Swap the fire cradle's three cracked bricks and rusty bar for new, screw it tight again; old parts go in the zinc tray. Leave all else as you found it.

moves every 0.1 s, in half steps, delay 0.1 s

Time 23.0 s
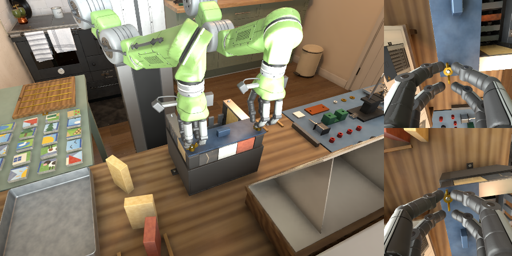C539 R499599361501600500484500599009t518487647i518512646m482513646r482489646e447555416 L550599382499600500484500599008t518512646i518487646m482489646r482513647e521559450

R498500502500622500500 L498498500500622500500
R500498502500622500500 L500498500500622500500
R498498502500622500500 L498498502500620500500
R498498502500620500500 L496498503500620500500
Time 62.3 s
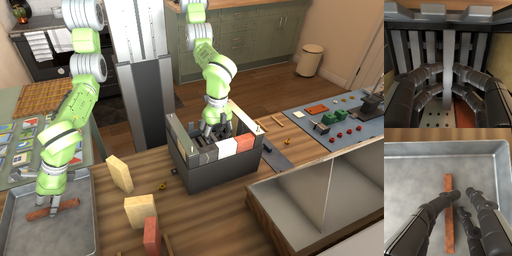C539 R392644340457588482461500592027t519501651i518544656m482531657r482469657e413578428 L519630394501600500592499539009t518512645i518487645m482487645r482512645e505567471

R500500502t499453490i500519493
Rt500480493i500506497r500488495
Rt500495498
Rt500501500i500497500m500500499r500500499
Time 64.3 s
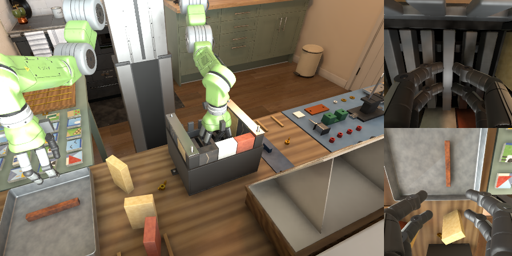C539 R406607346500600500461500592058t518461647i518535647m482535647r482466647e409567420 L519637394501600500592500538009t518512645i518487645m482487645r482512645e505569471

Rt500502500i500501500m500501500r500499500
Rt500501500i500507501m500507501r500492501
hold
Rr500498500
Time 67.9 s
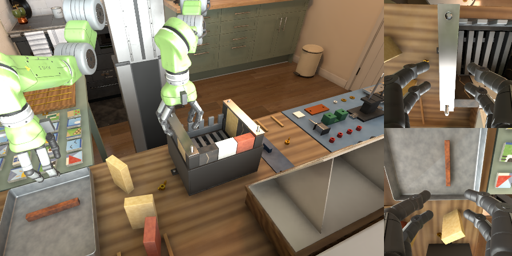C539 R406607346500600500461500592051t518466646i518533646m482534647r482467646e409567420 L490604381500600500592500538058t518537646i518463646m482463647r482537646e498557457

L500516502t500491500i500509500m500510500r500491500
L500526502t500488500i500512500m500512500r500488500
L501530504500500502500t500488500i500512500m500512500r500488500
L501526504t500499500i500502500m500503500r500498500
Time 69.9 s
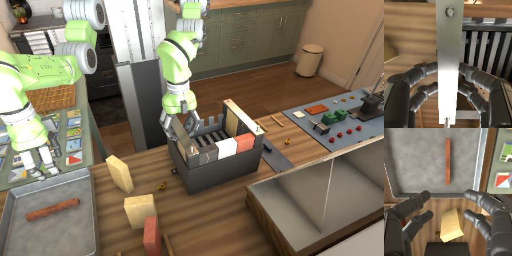C539 R409606347500600500456500590051t518466646i518533646m482534647r482467646e410566421 L490610381500600500592500538026t518521645i518479645m482479645r482521646e498560458

R601478561500446500500 L503464504
R607488564500442498500 L501462504t500479491i500530486m500531486r500469486
R609492562502440498500 L511462506r500470486
R607494560502440500500 L544460520
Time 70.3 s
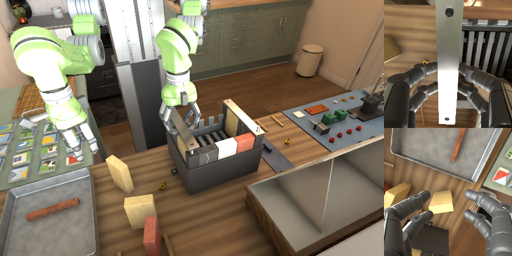C539 R428601358500600499427500568051t518466646i518533646m482534647r482467646e415564430 L490603382500600500592500538026t518521645i518479645m482479646r482521646e498557457

R607496560502440500500 L578462534
R609496562500440498500 L606470546e534482539
R609494564500440498500e512498512 L622482554e535484541
R607496564502440498500 L628490557
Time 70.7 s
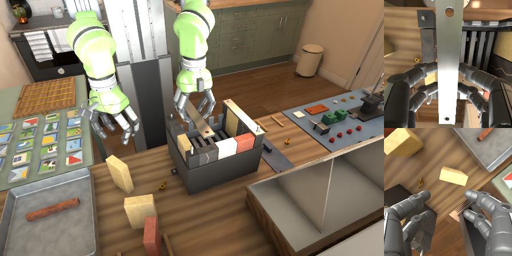C539 R450600370499600500405499531051t518466646i518533646m482534647r482467646e420562436 L504596387499600500592501538026t518521645i518479645m482479646r482521646e502554462

R607498562502440498500 L626496555
R607500560502442498500 L626496553
R602504557500444498500 L626496553
R589512551500450498500 L626496553
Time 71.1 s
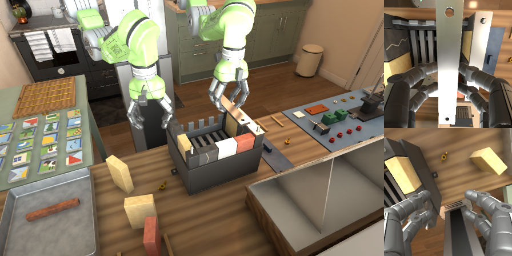C539 R473600383500600500401500489051t518466646i518533646m482534647r482467646e426561438 L530595398499600499592501538026t518521645i518479645m482479646r482521646e509553470

R567516540502462498500 L624496554
R536510523502480498500 L624496556
L620496554
L609500548
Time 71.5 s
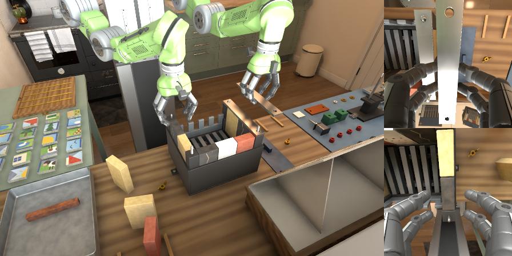C539 R487602391499600501407500462051t518466646i518533646m482534647r482467646e431562439 L556595409499600500592501538026t518521645i518479645m482479646r482521646e516551472

L585500537
R496500501500500500500 L546500521
L513496508
L498496502
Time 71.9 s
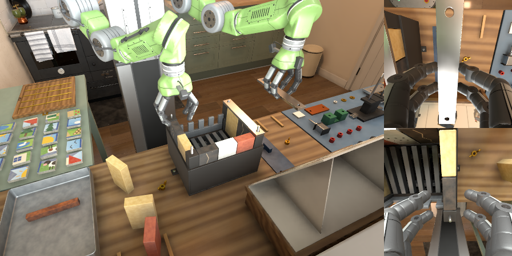C539 R487602391500600501407500462051t518466646i518533646m482534647r482467646e431562439 L574596416499600500592501538026t518521645i518479645m482479646r482521646e523550472

hold
hold
hold
R496498499 L494496501
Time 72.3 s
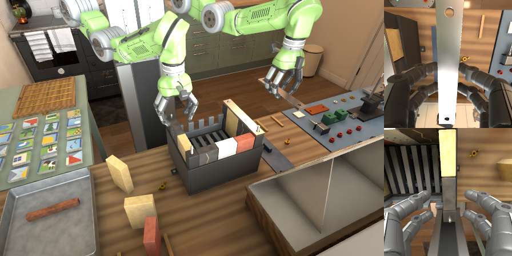C539 R487602391500600501407500462051t518466646i518533646m482534647r482467646e431562439 L574596416499600500592501538026t518521645i518479645m482479646r482521646e523550472

L494496499
hold
hold
R496504501m500499500
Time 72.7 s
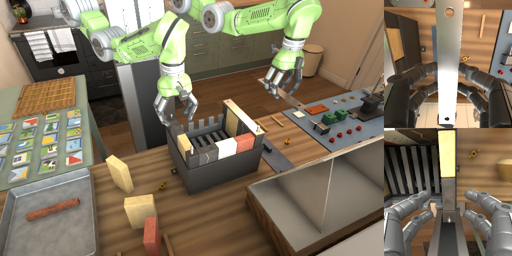C539 R487602390500600501407500462051t518466646i518533646m482534647r482467646e431562438 L573596416499600500592500538026t518521645i518479645m482479646r482521646e523550472

R496528501t500506500i500494500m500494500r500506500
R496554503t500512500i500489500m500488500r500511500
R494570503t500512500i500488500m500488500r500512500e493542507
R496566503498498498500t500511500i500489500m500489500r500511500
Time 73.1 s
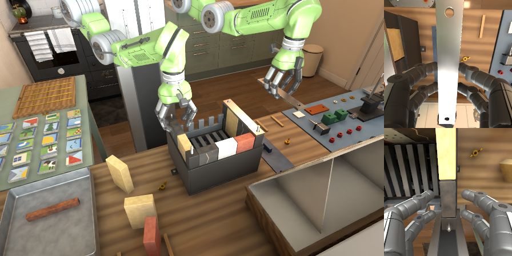C539 R487610390500600501407500462036t518474647i518527646m482526647r482474646e430565439 L573596416499600500592500538026t518521645i518479645m482479646r482521646e523550472

R496540501t500508498i500488497m500488497r500512497
Rt500518493i500474489m500474489r500526489
Rt500522489i500468484m500468483r500531484
R496500503t500520491i500471486m500471486r500529486
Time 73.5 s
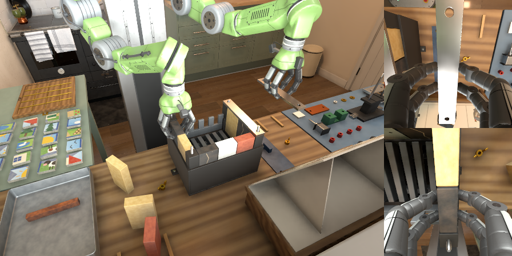C539 R487617390500600500408500461022t518481646i518519646m482519646r482481646e429570440 L573596416499600500592501538026t518521645i518479645m482479646r482521646e523551472

hold
Rt500520491i500471486m500471486r500529486
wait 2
R496488501
R496472501
R498448500
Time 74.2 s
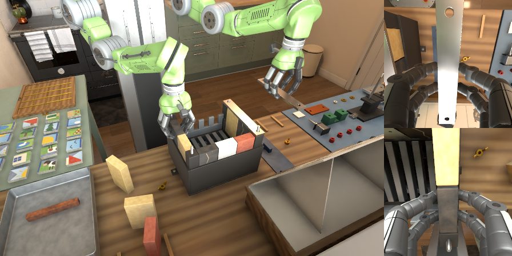C539 R486617390500600500408500461021t518482646i518519645m482518646r482482645e429570440 L573596416499600500592501538026t518521645i518479645m482479646r482521646e523551472

R498428500
R498412502
R498404502
R498402502
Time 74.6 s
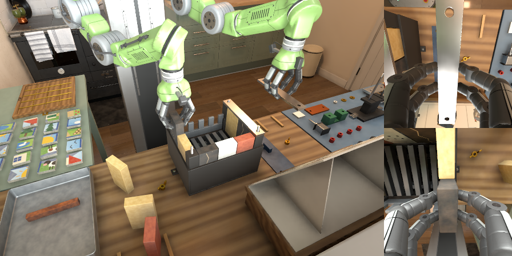C539 R486604390500600500408500461021t518482646i518519645m482518646r482482645e430564439 L573596416499600500592501538026t518521645i518479645m482479646r482521646e523551472

R493408497
R470426478
R443450458
R418482440e472466490 Le502500498
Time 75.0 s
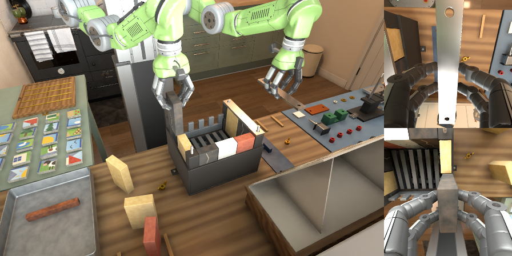C539 R485587389500600500408500461021t518482646i518519645m482518646r482482645e431552438 L573596416499600500592501538026t518521645i518479645m482479646r482521646e523551472

R404506428e470486487
R397522425e473504482
R397528425e476510477
R399530425e478506475
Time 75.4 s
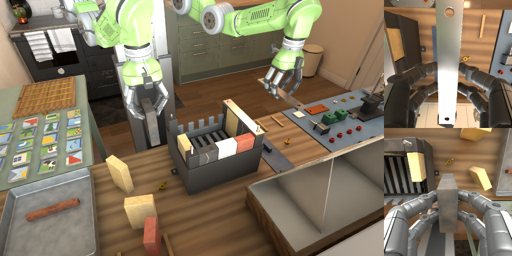C539 R467587375501600500408501461021t518482646i518519645m482518646r482482645e425549435 L573596416499600500592501538026t518521645i518479645m482479646r482521646e523552472

R401530424e481504469
R402532426
R402530426e479502459
R400532427e479498455
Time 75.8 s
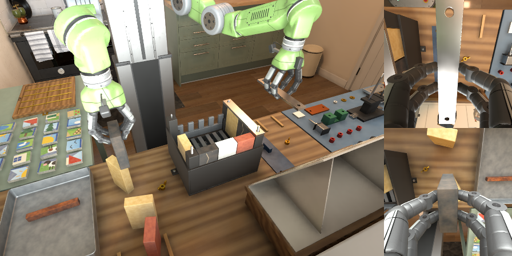C539 R446594359501600501408501461021t518482646i518519645m482518646r482482645e420550429 L573596416499600500592500538026t518521645i518479645m482479646r482521646e523552472

R402536426e478498449
R404542428
R408550431
R417566438
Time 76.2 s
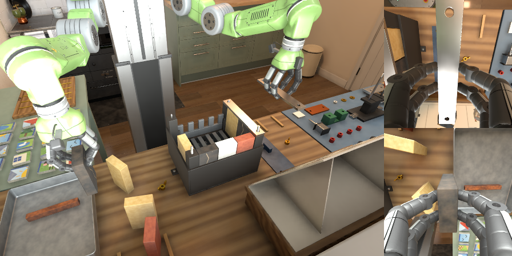C539 R426603343501600501408501461021t518482646i518519645m482518646r482482645e415550419 L573596416500600500592500538026t518521645i518479645m482479646r482521646e523552472

R431580448
R457586468
R482580487
R498558498
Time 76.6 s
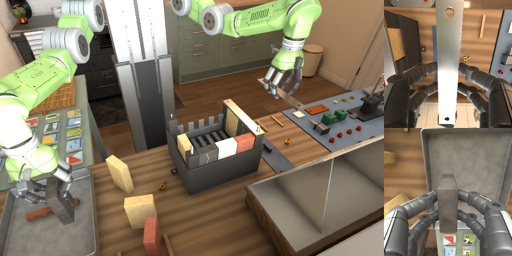C539 R412619332501600501408501461021t518482646i518519645m482518646r482482645e411554410 L573596416500600500592500538026t518521645i518479645m482479646r482521646e523552472

R502532502
R503510504
hold
hold
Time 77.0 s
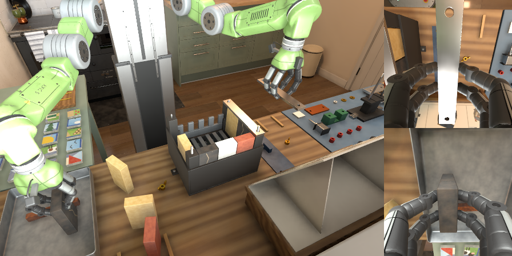C539 R412628332500600500408501461021t518482646i518519645m482518646r482482645e411557409 L573596416500600500592500538026t518521645i518479645m482479646r482521646e523552472

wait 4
R501496504
hold
hold
R500494502
hold
R500498502t500510496i500484494m500485494r500515494
Rt500499500i500499500m500499500r500501500
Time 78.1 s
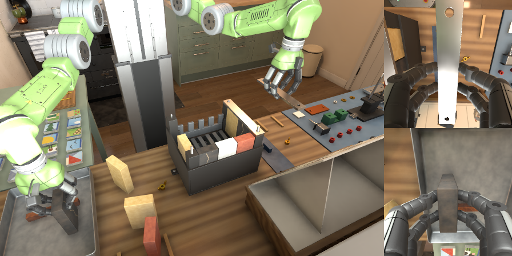C539 R412629332500600500408500461021t518482646i518519646m482518646r482481645e411557409 L573596416500600500592500538026t518521645i518479645m482479646r482521646e523552472

Ri500501500m500501500r500499500
Rt500499500i500502500m500501500r500499500
R503480508500498500500t500499500i500502500m500501500r500499500
R511448517500494500500t500498500i500502500m500502500r500498500
R528430534500486500500t500491500i500508500m500509500r500492500
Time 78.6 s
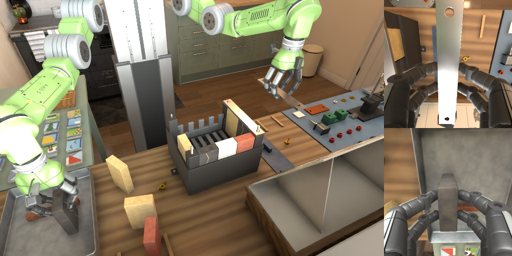C539 R412627332500600500408500461026t518479646i518522646m482521646r482479646e411557410 L573596416500600500592500538026t518521645i518479645m482479646r482521646e523552472

R547434557500476500500t500488500i500511500m500513500r500489500
R565456577502466500500m500510500r500490500
R574478584502462500500
R576496587502460500500
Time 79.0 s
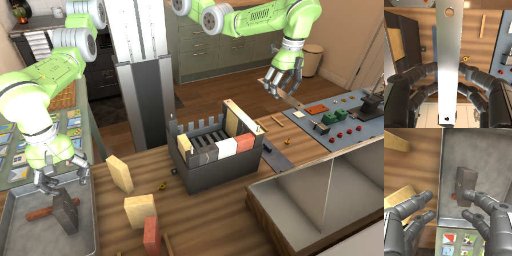C539 R421615342500600499415500447047t518468646i518531646m482532646r482470646e414556420 L573596416500600500592500538026t518521645i518479645m482479646r482521646e523552472

R576506587502460500500
R569516580502462500500
R557524566502468500500r500499501
R538524547502478500500t500500501
